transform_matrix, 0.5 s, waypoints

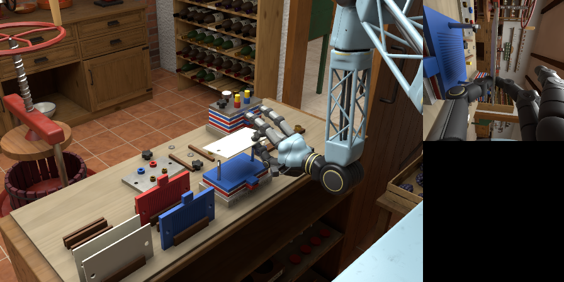R 701 -224 181, 100 4 -8, 8 0 100, 0, tips 0 -12 174, 30 94 176, 0 9 177, -30 94 176. Base. Camera -8 564 810, 65 -56 -51, -66 -75 -1
matrix: -0.039 0.079 0.996 0.701 0.999 0.003 0.039 -0.224 0.000 0.997 -0.079 0.181; gripper: 0.000; thumb: 0.000 -0.012 0.174; index: 0.030 0.094 0.176; middle: 0.000 0.009 0.177; ring: -0.030 0.094 0.176
base: 0.000 0.000 0.000

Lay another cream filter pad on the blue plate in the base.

matrix: -0.040 0.072 0.997 0.701 0.999 0.002 0.040 -0.224 0.000 0.997 -0.072 0.177; gripper: 0.001; thumb: 0.000 0.009 0.164; middle: 0.000 -0.023 0.159
